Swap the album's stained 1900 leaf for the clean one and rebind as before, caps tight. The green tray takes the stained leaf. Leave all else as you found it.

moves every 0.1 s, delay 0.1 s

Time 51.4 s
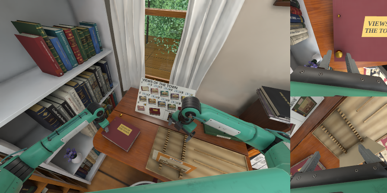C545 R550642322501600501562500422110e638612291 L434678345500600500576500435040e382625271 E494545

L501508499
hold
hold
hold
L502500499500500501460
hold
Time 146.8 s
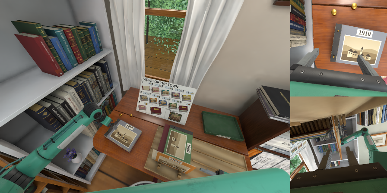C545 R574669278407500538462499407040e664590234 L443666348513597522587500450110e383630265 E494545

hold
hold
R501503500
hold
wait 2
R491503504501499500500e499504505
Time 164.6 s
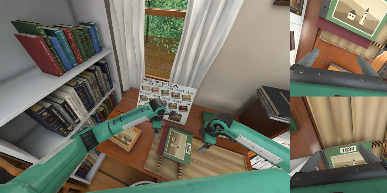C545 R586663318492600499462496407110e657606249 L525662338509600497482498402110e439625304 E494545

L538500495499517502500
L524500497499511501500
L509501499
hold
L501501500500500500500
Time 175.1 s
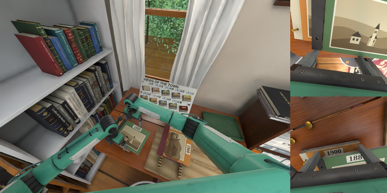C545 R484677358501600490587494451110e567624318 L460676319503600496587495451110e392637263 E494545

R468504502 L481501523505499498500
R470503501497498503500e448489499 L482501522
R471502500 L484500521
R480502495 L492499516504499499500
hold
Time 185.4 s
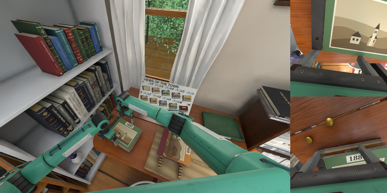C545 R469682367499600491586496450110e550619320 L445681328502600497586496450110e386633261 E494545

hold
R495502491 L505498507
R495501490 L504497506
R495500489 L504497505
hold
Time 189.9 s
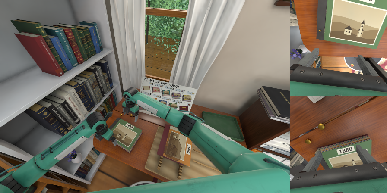C545 R478672365493599488581499441097e567623318 L446670324504600504587498450110e383631259 E494545

R547489474498521507500e540519478
R547488475497521507494e539517474
R548488475497522508500
R548488475498522508494
R548489475498521507500
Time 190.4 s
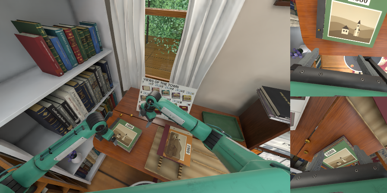C545 R502664352476597492553506415085e597633303 L448667323503600506587500450110e383631260 E494545

R548489476497521507494e532508467
R548490476496522508500e531506463
R549491476494523510497e532503460
R548492477493523511500e531500458
R548494477492523511500e529497456
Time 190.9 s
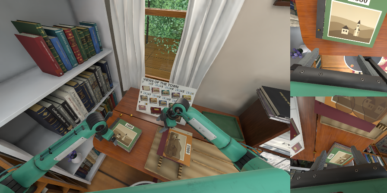C545 R529656338459591501510506401070e623635279 L447667323503600506587500450110e382631260 E494545

R547496477491523512500
R547498478489524513500
R547499478488524514500
R546501478487524515500e514490446
R544504478485525516500e505494444
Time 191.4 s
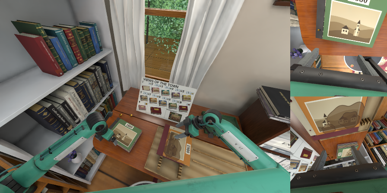C545 R552652327441580509467486406070e643627248 L447667323503600506587500450110e382631260 E494545

R541506479484525518500e496498446
R537510480482524519500e489501451
R532514482481523519500
R526517484481521518500
R520518486483518517500
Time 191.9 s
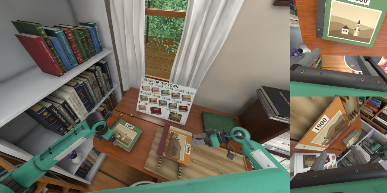C545 R572655317424562518442446439070e641624216 L447667323503600506587500450110e382631260 E494545

R516519487483516517500
R514521487482516518500
R512524488481516519500
R510526488481516519500
R508528489481515520500
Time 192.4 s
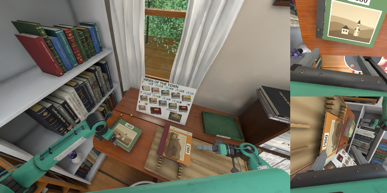C545 R580663311414544526450417475070e631628203 L447667323503600506587500450110e382631260 E494545

R507527490482513519500
R504518494488508512500
R502507498495503504500
hold
hold
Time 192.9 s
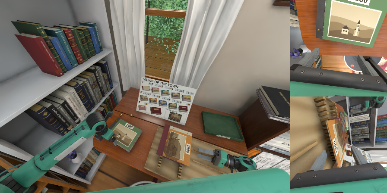C545 R583674307410527535475404510070e624631200 L447667323503600506587500450110e382631260 E494545

hold
hold
L502500499
R501502500
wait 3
R492505503
R483507507
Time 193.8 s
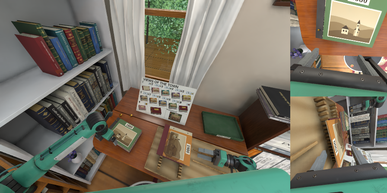C545 R583674307411527535475404510070e624631200 L447667323503600506587500450110e382631260 E494545

R480506508e490509503 L502501499
R483505507
R484503506
R487502505500500500477
R493499503
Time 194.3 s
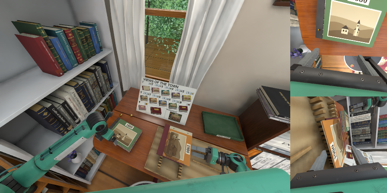C545 R573676311411527535475404510070e621635203 L447667323503600506587500450110e382631260 E494545

R499495500500500500460
R502494499500499500476
R503494499500499500471
R503494499500500500500
R502495499
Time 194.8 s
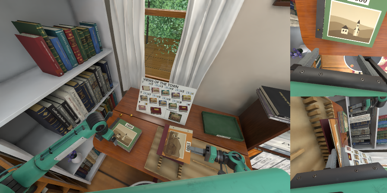C545 R571673311410527535475404510013e622635203 L448667323503600506587500450110e382631260 E494545

hold
R502500499
hold
hold
R511488496498501494500 L513500502500506500500
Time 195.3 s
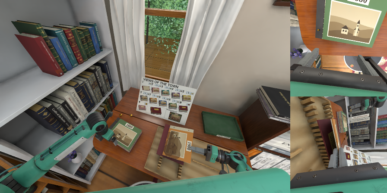C545 R572671311411528535474404510004e622634202 L447667323503600506587500450110e382631260 E494545

R522474494495502489500 L524501504500511500500
R528473494494505489500e527468486 L530501505500514500500
R528481496495508491500e516475485 L530501505500514500500
R527487498496510493500 L529501505500514500500
R526492500496511495500 L528501505500514500500
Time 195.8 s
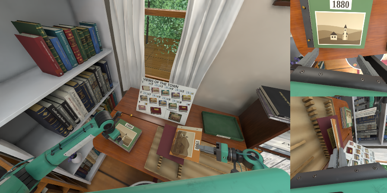C545 R581660309419544539461410520004e632622196 L458667325504600505576500435110e389633268 E494545

R528496501496513496500 L529501506500514500500
R529497502496514496500 L529501506500513500500
R530497501496515496500 L529501505500513500500
R530498502496515496500 L528500504500514500500
R530499504496516496500 L528500505500514499500
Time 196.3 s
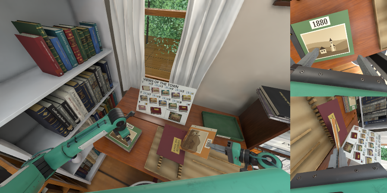C545 R594657310433553551459415535004e633615189 L471667328505600504560500420110e399634278 E494545

R531499507496516496500 L529501505500514499500
R531499511496517497500 L529501505500513500500
R532500515496517497500 L529501505500513500500
R532500519497518498500 L528501505500514500500
R532500521497518498500 L528501505500514500500
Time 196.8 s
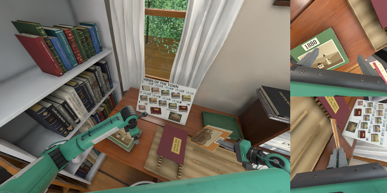C545 R611655316457563565468422554004e634611187 L487667331506600502535500406110e409633287 E494545

R528501521497516498500 L528501506500513500500
R525502520498514499500 L528501505500513500500
R523502521498514499500 L529501505500514500500
R523502522498514499500 L529501505500514499500
R523503525498514500500 L528501505500514499500
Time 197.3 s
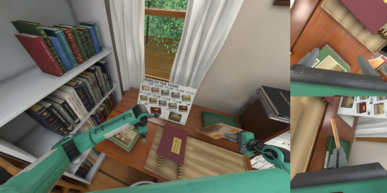C545 R624655327479567571484426565004e635617195 L502667334506600500510500401110e421631295 E494545

R523503526498515500500 L528501505500514500500
R523503528498515500500 L528501505500513500500
R523503529498515500500 L529500505500513500500
R523504531498515500500e494522539 L528501505500514500500
R523504533499515500500e494521542 L529501506501514500500
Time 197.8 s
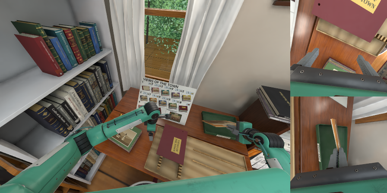C545 R636655342500570571502429570004e633629210 L516667337507600498485499401110e433627302 E494545

R523504534499515500500e492520544 L528501505500513500500
R521503532498515500500e491517544 L526500505500512499500
R513502520499509500500 L517501503500508499500
R505501506500503500500
R501501499
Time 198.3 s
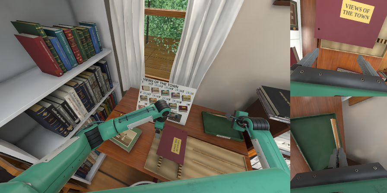C545 R647656358518572567520431570004e631637230 L529667340507600497463499407110e444623306 E494545

hold
hold
hold
L501501500
R501502499 L501501500
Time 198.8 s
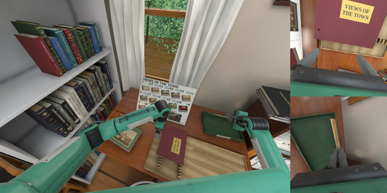C545 R647656358518572567520431569004e631637230 L529667340507600497463500407110e444623306 E494545

hold
R501502500
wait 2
R497512502500498499500
R493522505500497499500
R494525504
R498522503500499501521
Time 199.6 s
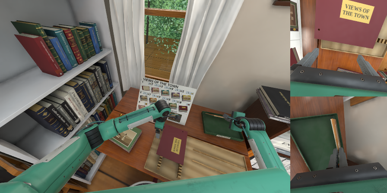C545 R645661359518572567518431570004e629638231 L529667340507600497463500407110e444623306 E494545

R501515503
R501509503499499501535
R501508501496499501500
R500514496493500502500e503499507
R499523491489500503500
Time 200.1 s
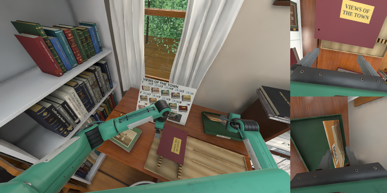C545 R645668361516574566517432572041e628639233 L529667340507600497463500407110e444623306 E494545

R498531487485500504500
R497534487483500505500
R497532489484499504500
R498525491488499503500
R499519492492500502500
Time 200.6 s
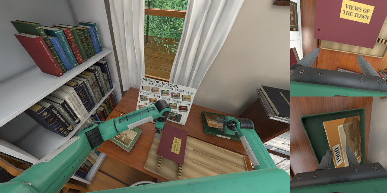C545 R643682355511589545521454586041e630638238 L529667340507600497463500407110e444623306 E494545

R499515492496500502500
R499513491497500501500
R499509491495500501500
R499504491492500502500
R500501495
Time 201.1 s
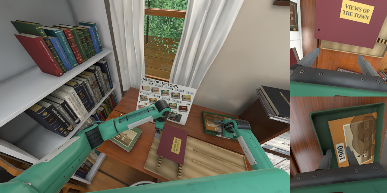C545 R642689351509593536522463590041e630638239 L529667340507600497463500407110e444623306 E494545

hold
hold
R499488496496499501500
R497475493493497502510
R493471491492490500500
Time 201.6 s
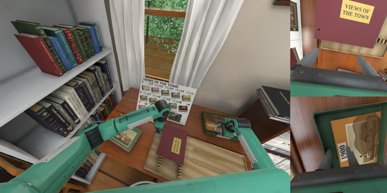C545 R642687349507596528523471593041e632637240 L529667340507600497463500407110e444623306 E494545

R487476489493482498532
R480481488495472497500
R474486488496465496524
R471488487496460495500
R470489487497458494517
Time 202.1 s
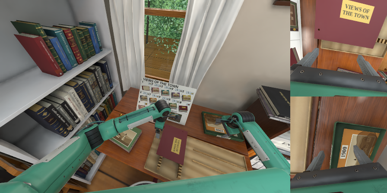C545 R633674343503598519484482597093e642627240 L529667340507600497463500407110e444623306 E494545

R469491486497457495500
R468491486497457496500
R470491486498458496500
R470492486498457496500
R469493486498456497500
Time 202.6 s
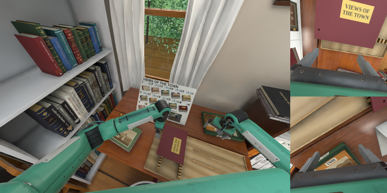C545 R617669337500599514424491564110e652614241 L529667340507600497463500407110e444623306 E494545

R468494487499456498500e505490519
R466497485499454498500e502495520
R465499484499453498500e499500523
R468501485499455498500e496504522
R472503487500459499500e492509521
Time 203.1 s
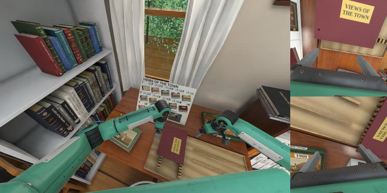C545 R597666329496600509402498478110e657606248 L529667340507600497463500407110e444623306 E494545

R473504488500462499500
R472506487500461499500
R471507487500460500500
R472507487500461500500
R482504491500475500500
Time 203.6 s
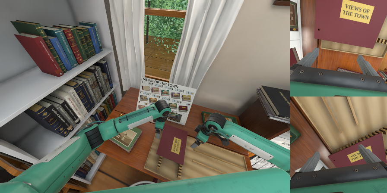C545 R582668322494600504443500418110e655607255 L529667340507600497463500407110e444623306 E494545

hold
R502502498500499501500
hold
R502502499
hold
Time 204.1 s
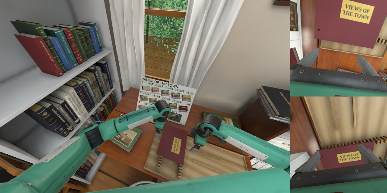C545 R577669320493600503463500407110e654608257 L529667340507600497463500407110e445623306 E494545

hold
hold
R502501498
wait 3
R502514500 L502514501
R502526501500500501500 L503526501501501501500
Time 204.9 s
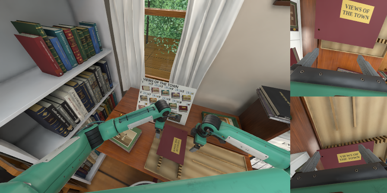C545 R577668320493600503463500407110e654608257 L529667340507600497463500407110e445623306 E494545

R502532502500500502500 L504532501
R502530501500500502500 L504530501
R501523500 L503522500
R500515500501500501500e487519502 L503514499
R500511500 L503511499
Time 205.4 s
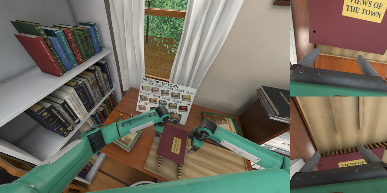C545 R577682321491600503463499407110e651613256 L530680340506600498462500407110e447626303 E494545

R500509499 L503509499
R500506499 L502506499
hold
L501501500
hold
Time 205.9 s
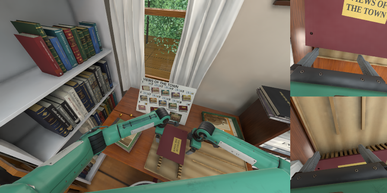C545 R576685321491599504463500407110e650616255 L530684340506600498462500407110e447627302 E494545

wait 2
L502501499
R500501500 L503501499
R498501501 L505501498
R495502501 L507501498
R495502501 L508501497
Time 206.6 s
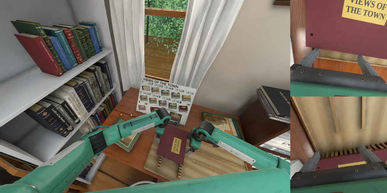C545 R576685322491600504463500407110e650616255 L532683340506600498462500407110e448627302 E494545

R494500502 L507500497
R493494503500499501500 L506494496500498499500
R490488504500497502500 L502488495500497498500
R481489508501492502500 L491488492500492498500
R471493512501487503500 L480492489500487498500
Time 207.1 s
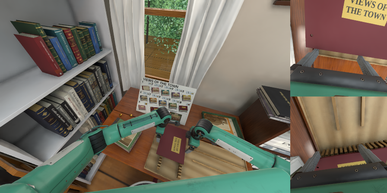C545 R574681323493600502466500406110e648617257 L530681339504600499465500406110e448627303 E494545

R465495514501485503500 L474495488500484497500
R463495515500484503500 L474496488500484497500
R463496514500484503500 L476496488500483497500
R462496513500484503500 L477495488500483497500
R460496513500483504500 L477495488500483497500
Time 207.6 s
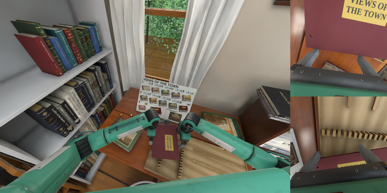C545 R560679331494600500493500400110e639624269 L513678334504600500493500400110e432631297 E494545

R458496514500482504500 L476495489500482497500
R455497514500482504500e454519537 L475496489500481497500
R453497513499481504500e451518537 L475496489501481497500e459504477
R450497512499481504500 L475497489501480497500
R450498512499481503500 L476497490501480497500
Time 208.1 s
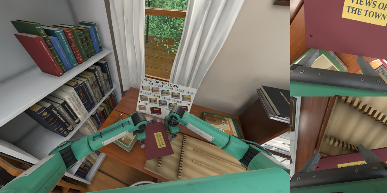C545 R541677340493600498525500403110e625630284 L495677328503600501525500403110e417635288 E494545

R453499509499482503500 L480497492501482497500
R458499507499485504500 L484497494502485498500
R459499505499486504500 L486498496502485498500
R459500504498485503500e451504525 L487499496502485497500
R457500504498485503500 L486498497502485497500
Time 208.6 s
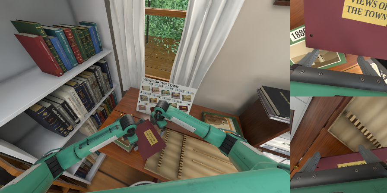C545 R522676347495600496552500414110e609631299 L481676324502600502552501414110e406637279 E494545

R456500503498485503500 L485498497502485497500
R455500503498484503500 L485498498503484498500
R454501502498484503500 L485499499503484498500
R453501501498484503500 L485499500503484498500
R452501500497483503500e441495518 L485499501503484498500
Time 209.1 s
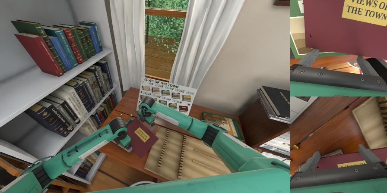C545 R503677353496600495573500432110e592629309 L470676320502600503573500431110e398638269 E494545

R451501500497483503500e438493516 L484499501503483498500
R454501498497484502500e440491514 L486498502503484498500
R469501494498490502500 L493498505503490499500
R485501491
hold
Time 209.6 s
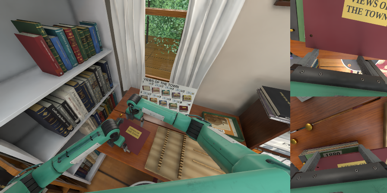C545 R486676358497600494586499450110e574625316 L462677317501600502586500450110e393638262 E494545

L506497507504499498500
R493502489496499502500 L505498507
R493502489
hold
hold
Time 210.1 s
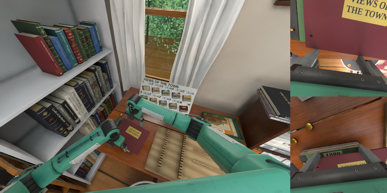C545 R486677358497600494587500450110e573625317 L461677318501600503587500450110e392638261 E494545

R482505496 L493500515
R469508503496499503500 L480502522502500499500
R461509507495499503500 L473504526
R463509506495499502500 L475503525502499499500
R475505498 L487501518
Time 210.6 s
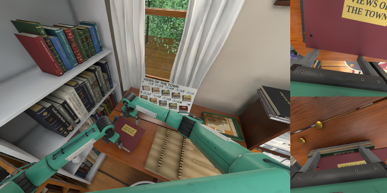C545 R478679363496600493587499450110e563623319 L453678323501600501586500450110e388635261 E494545

R488501491 L499498511
hold
hold
hold
R492502489496499502500 L505498509503499498500
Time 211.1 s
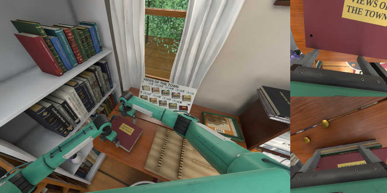C545 R473680365496600492587499450110e557621320 L448679325500600500586500450110e386633262 E494545

R493503489 L505499508
R493503489496498503500 L506500508
R493504488 L506501507
R494504488 L506501507
R494505488 L506502508503499498500
